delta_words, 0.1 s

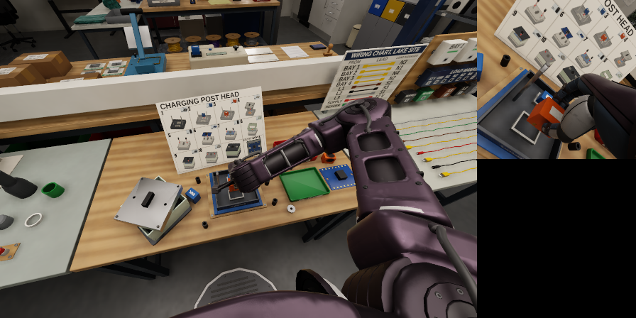R -13 522 313, 0 100 0, -21 1 98, 26, tips 12 19 104, 19 58 105, 5 58 105, -8 35 47, -18 35 43. Base. Head -13 52. Camera 641, 0 78 62, 100 0 0

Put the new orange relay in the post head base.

R right 2 down 40 near 1 tipaway 0 close 15t502528489i499485496m500486495r500499500l500500500 B500500500
